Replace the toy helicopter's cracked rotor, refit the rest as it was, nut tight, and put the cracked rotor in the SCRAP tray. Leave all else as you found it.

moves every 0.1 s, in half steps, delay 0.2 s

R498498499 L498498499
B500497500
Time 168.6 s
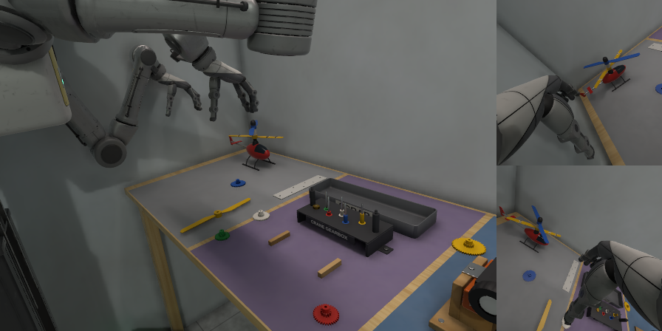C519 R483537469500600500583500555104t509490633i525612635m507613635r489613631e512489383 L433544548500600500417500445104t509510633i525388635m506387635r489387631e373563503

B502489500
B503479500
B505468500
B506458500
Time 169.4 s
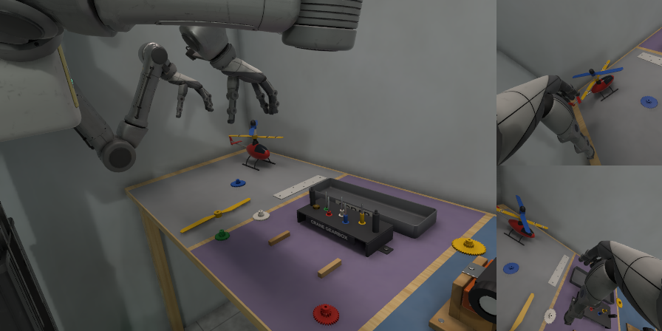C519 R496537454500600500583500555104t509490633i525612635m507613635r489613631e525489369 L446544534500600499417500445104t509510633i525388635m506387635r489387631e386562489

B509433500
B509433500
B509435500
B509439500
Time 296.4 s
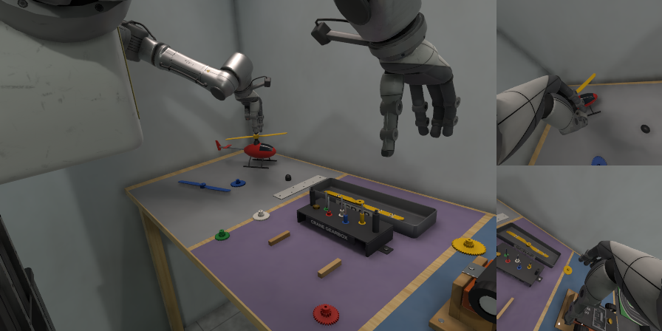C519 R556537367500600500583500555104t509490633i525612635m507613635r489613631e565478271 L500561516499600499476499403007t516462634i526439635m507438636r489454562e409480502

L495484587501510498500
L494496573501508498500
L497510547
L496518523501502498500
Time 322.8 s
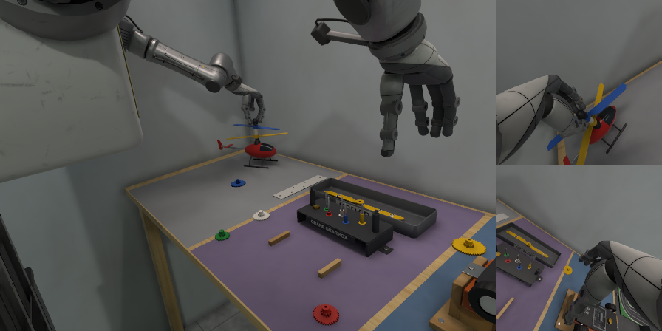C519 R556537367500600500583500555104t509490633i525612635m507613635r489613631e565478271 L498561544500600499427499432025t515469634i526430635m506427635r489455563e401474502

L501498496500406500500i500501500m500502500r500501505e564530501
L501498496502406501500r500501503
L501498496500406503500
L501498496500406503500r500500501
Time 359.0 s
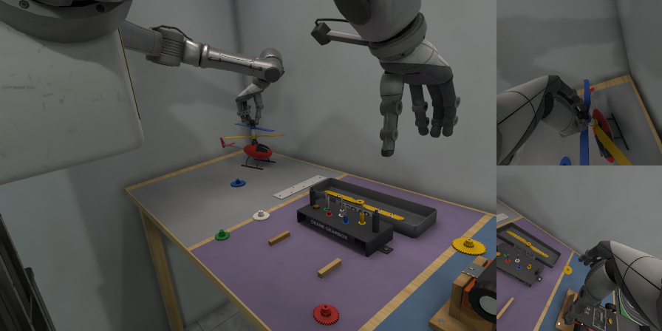C519 R556537367500600500583500555104t509490633i525612635m507613635r489613631e565478271 L496561544500600500586500449014t516466634i526436635m507436635r489457571e438489497

L498502499t501489497i499506498m500504498r500500497
L498506499500506500500t501489497r500500497
L498504499500544500500t501489497r500500497e471486510
L497504500500586500500t501487496i499507498m500505498r500499497
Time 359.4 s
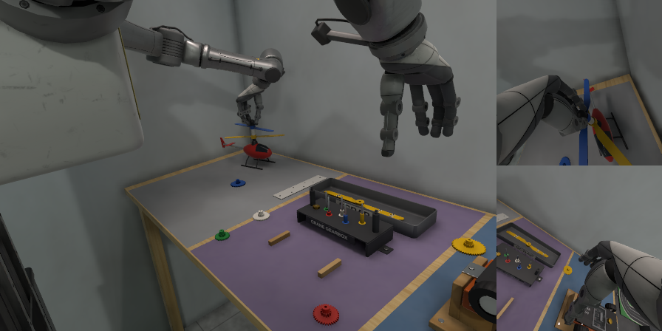C519 R556537367500600500583500555104t509490633i525612635m507613635r489613631e565478271 L497562544500600500586500448012t516463634i525436635m506436635r489456567e438489497

L496504499498608499500t501486495i499508497r500499497
L496504499498612499500t501485495m500506498r500499497
L496504499498612499500t501485495i498508497e407470511
L497502497498612499500t500485495r500499498
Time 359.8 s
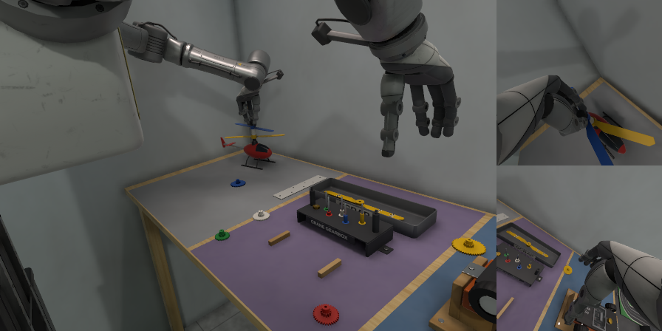C519 R556537367500600500583500555104t509490633i525612635m507613635r489613631e565478271 L497562544500600500540500408011t516463634i526436635m506436634r489455563e425485501

L497502497498612499500t500485495
L498502496500610497500t500486495r500498499e434470498
L497502497500608497500t500486495
L497502497498602499500t500488496i499507498m500505498
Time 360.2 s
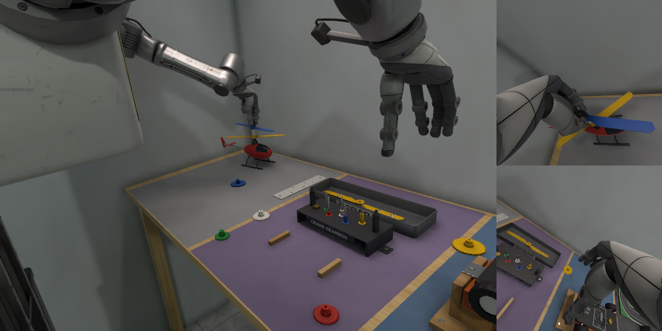C519 R556537367500600500583500555104t509490633i525612635m507613635r489613631e565478271 L497562544499600500469499405010t516463634i525436635m506436634r489454561e406478502

L498500499500568497500t500495499i500503499m500502499r500501500
L498498499500528497500t500501500i499500500m500499500
L498496499i500499500
L497494497m500499500
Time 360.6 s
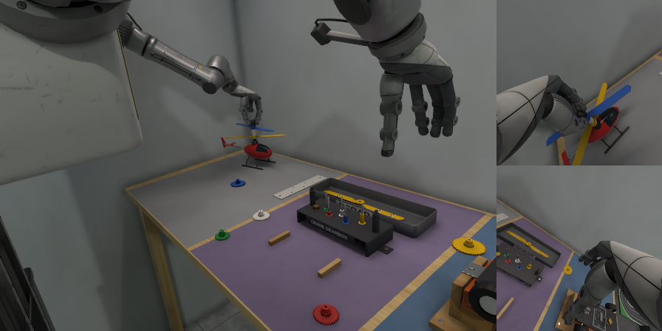C519 R556537367500600500583500555104t509490633i525612635m507613635r489613631e565478271 L497562544500600500415500447012t516464634i526436635m506436634r489454560e401471502

L497494497t500500499i500499500m500499500
L498496499500496500500t500502500i500498500m500498500
L500498497500462500500t499504500i499496500m500496500
L499498494500420500500
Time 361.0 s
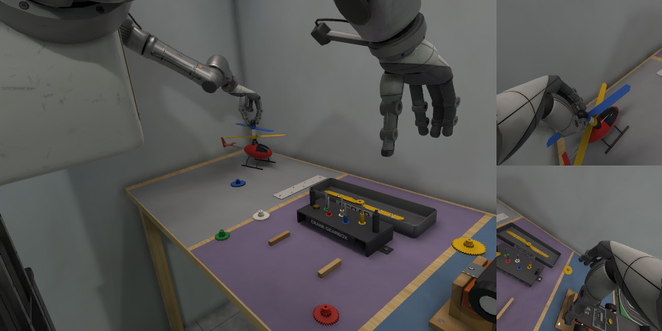C519 R556537367500600500583500555104t509490633i525612635m507613635r489613631e565478271 L496562544500600500415500447015t516465633i526434635m506434635r489454560e400470502

L500496497500396500500t500501500r500500501
L500496500502388501500t500501500i500499500m500499500r500501505
L501498498502388501500r500502507
L503498497502388501500t500501501m500499501r500502507
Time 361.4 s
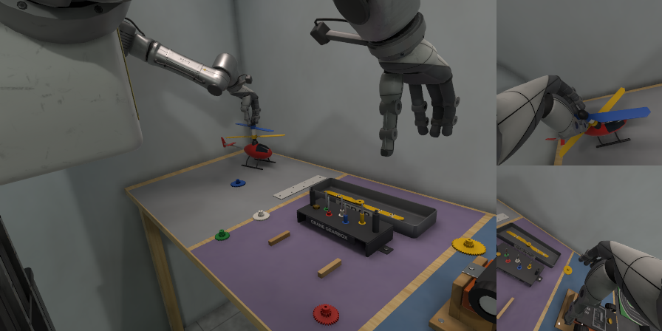C519 R556537367500600500583500555104t509490633i525612635m507613635r489613631e565478271 L496561544500600499459499409022t516468634i525430635m506431635r489454561e402477502

L501498496503388503500t500501501r500501505
L499498494502388504500r500500504e614530485
L500498497500388503500e614522478
L500494497500392503500
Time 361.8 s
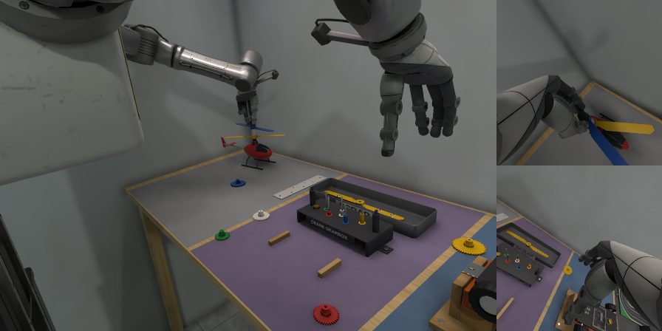C519 R556537367500600500583500555104t509490633i525612635m507613635r489613631e565478271 L496562544501600500540499408024t515469634i525430635m506429636r489457569e418485502

L499496494500426503500i500499500
L499498494500468503500
hold
hold
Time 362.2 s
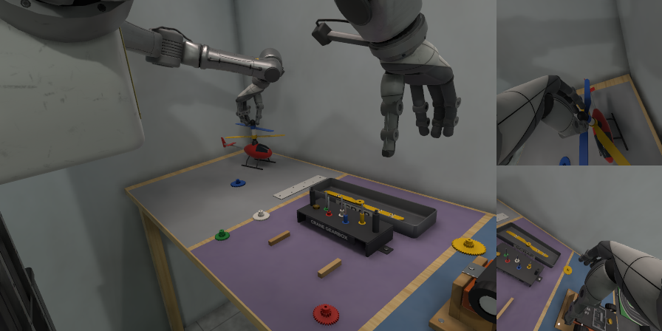C519 R556537367500600500583500555104t509490633i525612635m507613635r489613631e565478271 L497561544501600500587500451024t515470634i525429635m506429636r489456571e437490498

hold
hold
hold
L498496499
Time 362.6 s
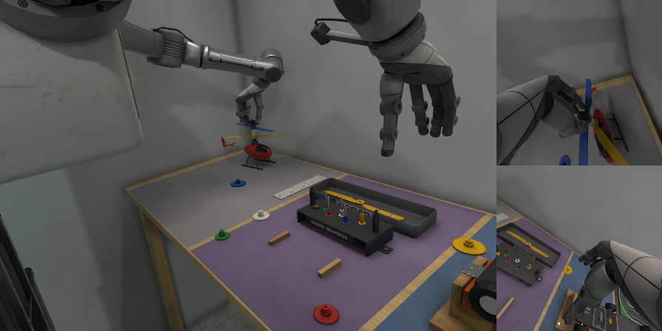C519 R556537367500600500583500555104t509490633i525612635m507613635r489613631e565478271 L496561544500600500587500451025t515470634i525429635m506429636r489456571e439490497

hold
hold
hold
hold
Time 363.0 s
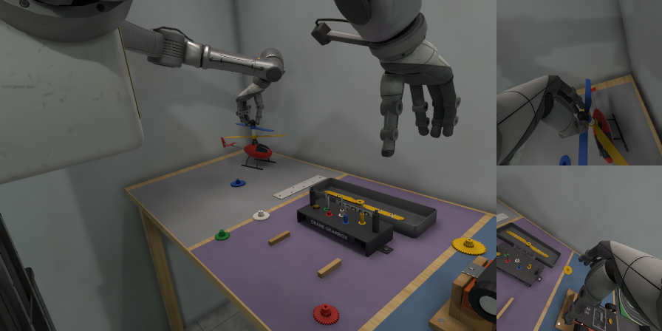C519 R556537367500600500583500555104t509490633i525612635m507613635r489613631e565478271 L496561544500600500587500451025t515470634i525429635m506429636r489456571e439490497

L501498498t500497500i500502500m500502500
Lt501494500i500505500m500506500
hold
Lt501495500i500505500m500506500
Lt500501500i500505500m501503500
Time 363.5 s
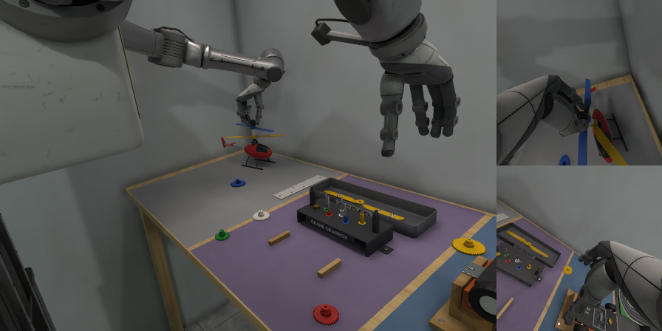C519 R556537367500600500583500555104t509490633i525612635m507613635r489613631e565478271 L497561544500600500587500451020t516467635i525431635m506432636r489456571e439490497

Li500505500m500501499
Lt501493498i500502499m500503498
Lt502485496i500503498m500505497r500500497
L500500497t502484495i499503498m500506497
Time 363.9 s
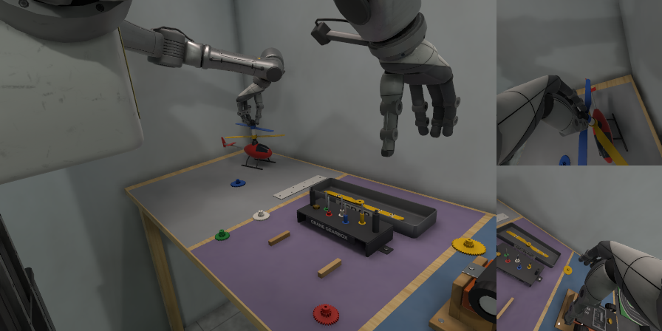C519 R556537367500600500583500555104t509490633i525612635m507613635r489613631e565478271 L497561544500600500587500451015t516467635i525436636m507436636r489456571e439490497

L497502497t501486496i499505498m500506498r500500497
L497506497500508500500t501487496r500500497
L497506500500546500500t501487496i499506498m499507497r500500497e465490510
L497504500500586500500t502485495i499507498m499508497r500500497
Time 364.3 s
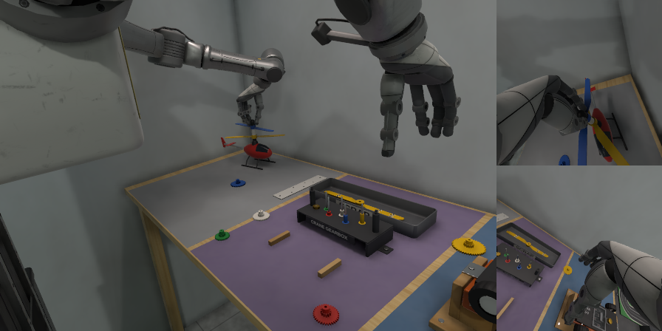C519 R556537367500600500583500555104t509490633i525612635m507613635r489613631e565478271 L497561544500600500587500451012t516463634i526435635m507436635r489456568e439490497

L496504499498606499500t502483495i498508498r500499497e408470523
L496504499498610499500t502483495m500508497r500499497
L496504499498612499500t502484495r500499497
L497504497498612499500t502484494e411468507
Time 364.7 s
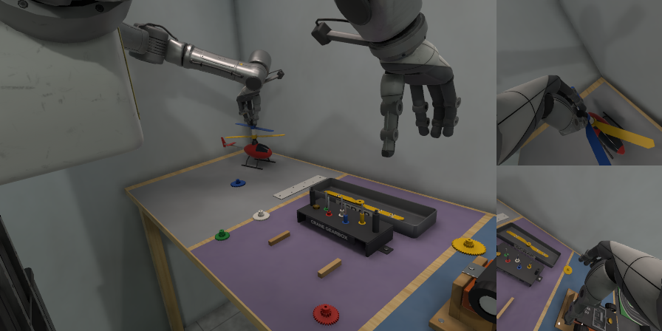C519 R556537367500600500583500555104t509490633i525612635m507613635r489613631e565478271 L497562544500600500542500409010t516463634i525436635m506437635r489456564e426486501

L497504497498612499500t501484494i499508497r500499498
L497504497498612499500t501484494
L497504497498612499500t501484495r500499499
Re500504503 L497502497498606496500t501488496i499505498m500506498e484456500
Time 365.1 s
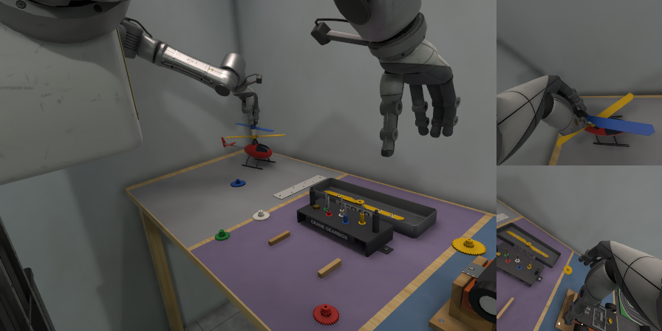C519 R556537367500600500583500555104t509490633i525612635m507613635r489613631e565478271 L497562544499600500462499408010t516462634i526436635m506437635r489454561e407479502

L498500499498566496500t500496499i499502500m500502500
L498498499500524497500t500501500i500499500m500499500r500501500
L497496497
L497494497i500499500m500499500
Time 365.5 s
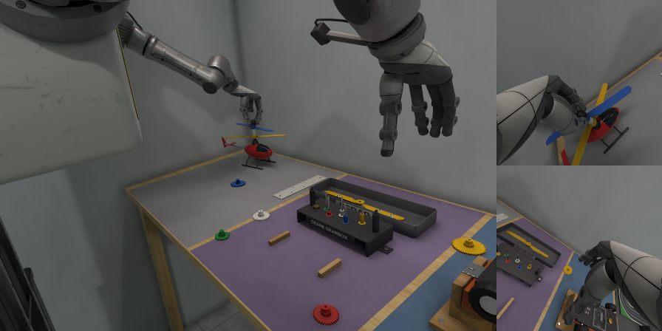C519 R556537367500600500583500555104t509490633i525612635m507613635r489613631e565479271 L497562544500600500416500446012t516464634i526436635m506436635r489454560e401471502

Lt500501500i500499500m500499500
L500496497500492500500t500503500i500497500m500497500
Re500502503 L501498496500454500500t499505500i500495500m500494500r500501503e500534500
L500498497500414500500r500501506
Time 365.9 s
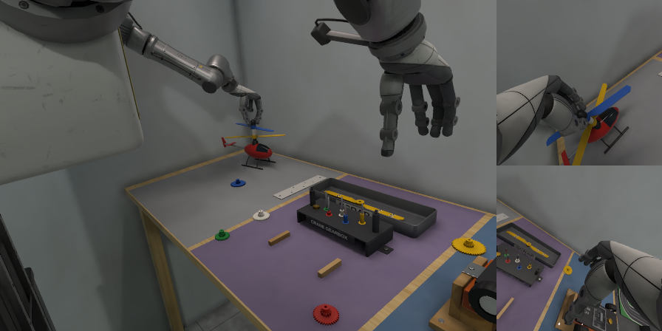C519 R556537367500600500583500555104t509490633i525612635m507613635r489613631e565479271 L497561544500600499416500446015t516465634i526433635m506434635r489455560e401470502

L498498499502394501500r500502507
L501496498502390501500r500501506
L500498497502390501500m501500500r500500505
L500498497502390501500e596534497
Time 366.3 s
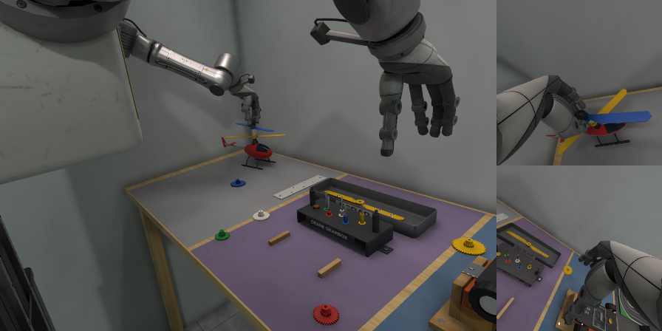C519 R556537367500600500583500555104t509490633i525612635m507613635r489613631e565479271 L497561544500600499455499411024t515469634i526429635m506429635r489456566e403478502

L500498497502390501500r500500502
L501496496502390504500e612526484
L500498497500390503500
L501496496500398503500e608526473
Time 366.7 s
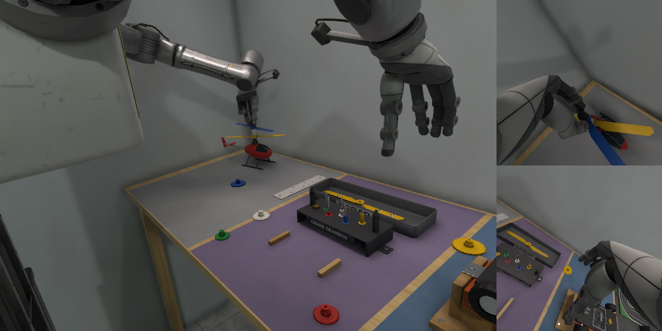C519 R556537367500600500583500555104t509490633i525612635m507613635r489613631e565478271 L497561544502600499534499406025t515469634i526429635m507428635r489456571e419485502

L499498494499436504500
L498496496500476503500
hold
hold
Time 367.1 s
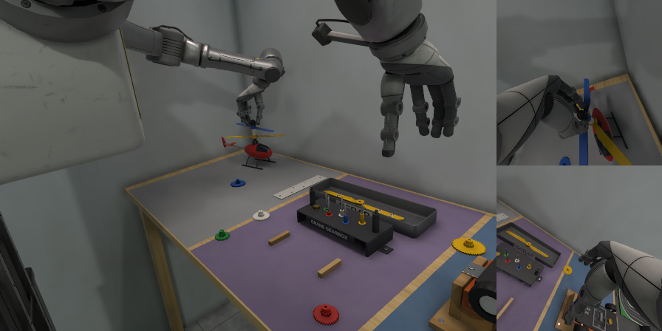C519 R556537367500600500583500555104t509490633i525612635m507613635r489613631e565479271 L497561544500600500586499449025t515469634i526429635m507429635r489457571e438489498

hold
hold
L501500498
L500498500t500499500i500502500m500502500
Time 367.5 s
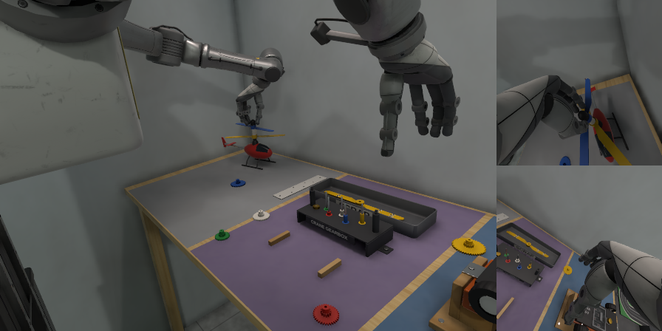C519 R556537367500600500583500555104t509490633i525612635m507613635r489613631e565478271 L497561544500600500586500449025t515469634i526429635m507429635r489457571e438489497

L500498500t501496500i500505500m500505500
Li500505500m500505500
Lt501497500i500505500m500505500
Lt500497500i500505500m500505500
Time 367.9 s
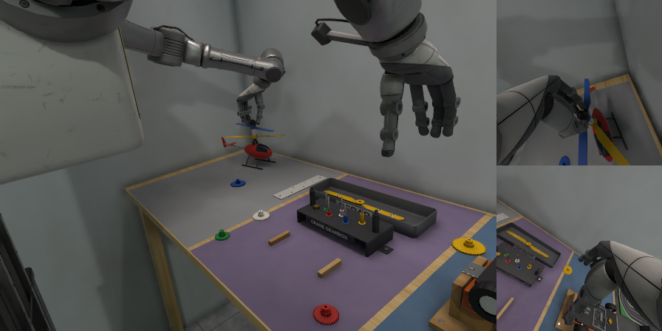C519 R556537367500600500583500555104t509490633i525612635m507613635r489613631e565479271 L497561544500600500586500449021t515468634i526431635m507431635r489457571e439489497

Li500505500m500501500
Lt500501500i499506499
Lt500496499i499502499m499504498
Lt501490497i499504498m499507497r500500497
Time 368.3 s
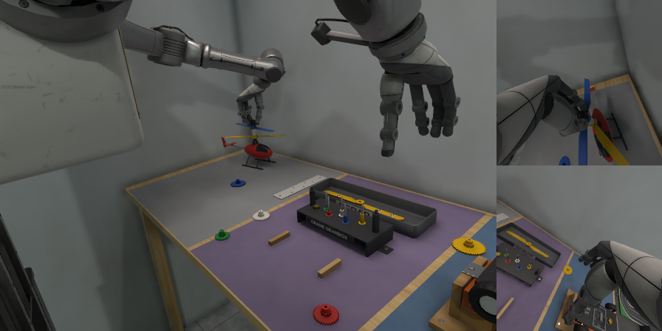C519 R556537367500600500583500555104t509490633i525612635m507613635r489613631e565479271 L497561544500600500586500449014t516466634i526437636m507434636r489457571e439489497

Lt501489497m500505498
Lt501489497m500505498r500500497
L497500497t501488497i499505499m500506498r500500497
L497504497500506500500t501488497r500500497
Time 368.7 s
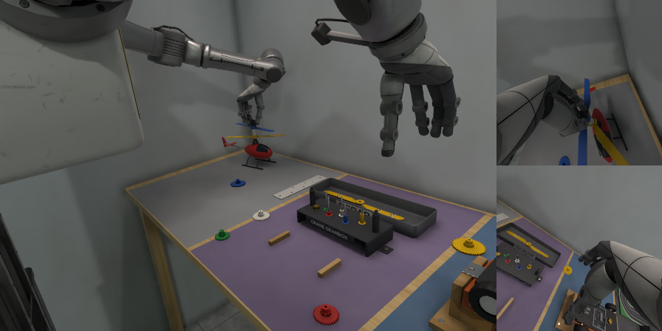C519 R556537367500600500583500555104t509490633i525612635m507613635r489613631e565479271 L497562544500600500586500449012t516465634i526438635m507436635r489457568e439489497

L497504500500544500500t501488496i499505498r500500497
L497504500500586500500t501487496i498506498m500507498r500499497
L496504499500606500500t501485495i498507497m500508497r500499497e411470522
L496504499498612499500t501484495r500499497
